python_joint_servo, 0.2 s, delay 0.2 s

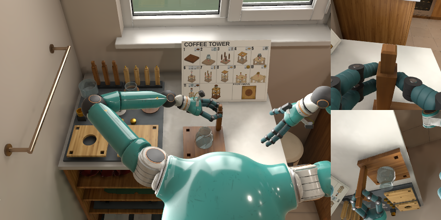R joints 58 94 7 139 -55 77 84, 328 -171 1037, 14 53 -84, -97 24 -1, 126, tips 0 -75 146, 12 74 147, -12 74 147. L joints 102 77 -83 122 -42 17 -143, 468 11 944, 13 -90 -42, -99 -15 2, 15, tips 0 17 144, 12 -15 146, -12 -16 146. Torso joints 388. Base. Camera -471 95 1971, 67 10 -74, 11 -99 -4
right.servo_j([1.011, 1.645, 0.127, 2.419, -0.959, 1.344, 1.474])
right.gripper.move(0.126)
right.move_thumb(0.000, -0.075, 0.146)
right.move_index(0.012, 0.074, 0.147)
right.move_middle(-0.012, 0.074, 0.147)
left.servo_j([1.787, 1.352, -1.441, 2.121, -0.726, 0.298, -2.498])
left.gripper.move(0.015)
left.move_thumb(0.000, 0.017, 0.144)
left.move_index(0.012, -0.015, 0.146)
left.move_middle(-0.012, -0.016, 0.146)
torso.move(0.388)
base.move(0.000, 0.000, 0.000)

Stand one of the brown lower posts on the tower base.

left.servo_j([1.787, 1.349, -1.470, 2.132, -0.750, 0.257, -2.483])
left.gripper.move(0.001)
left.move_thumb(0.000, -0.012, 0.128)
left.move_index(0.012, 0.010, 0.134)
left.move_middle(-0.012, 0.009, 0.134)
